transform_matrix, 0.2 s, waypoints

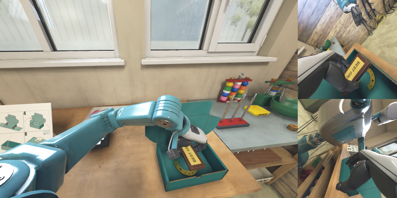R 418 -250 119, 11 49 -87, -57 75 35, 64, tips 15 7 125, 21 87 126, 4 86 126. L 440 45 141, 12 9 -99, -62 79 0, 49, tips 17 -12 125, 22 -76 125, 4 -75 126. Base. Head 32 30. Camera 161 48 495, 73 46 -50, 53 -85 0
right matrix: -0.814 -0.570 0.114 0.418 -0.454 0.746 0.488 -0.250 -0.363 0.345 -0.865 0.119; gripper: 0.064; thumb: 0.015 0.007 0.125; index: 0.021 0.087 0.126; middle: 0.004 0.086 0.126
left matrix: -0.777 -0.618 0.120 0.440 -0.611 0.786 0.091 0.045 -0.151 -0.003 -0.989 0.141; gripper: 0.049; thumb: 0.017 -0.012 0.125; index: 0.022 -0.076 0.125; middle: 0.004 -0.075 0.126
base: 0.000 0.000 0.000
head: 0.559 0.525

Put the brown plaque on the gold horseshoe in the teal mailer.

right matrix: -0.814 -0.570 0.114 0.418 -0.453 0.745 0.489 -0.250 -0.364 0.346 -0.865 0.119; middle: 0.004 0.087 0.126
left matrix: -0.752 -0.637 0.169 0.461 -0.627 0.770 0.116 0.035 -0.204 -0.018 -0.979 0.109; gripper: 0.034; thumb: 0.017 -0.040 0.119; index: 0.021 -0.057 0.121; middle: 0.005 -0.066 0.123
head: 0.557 0.526
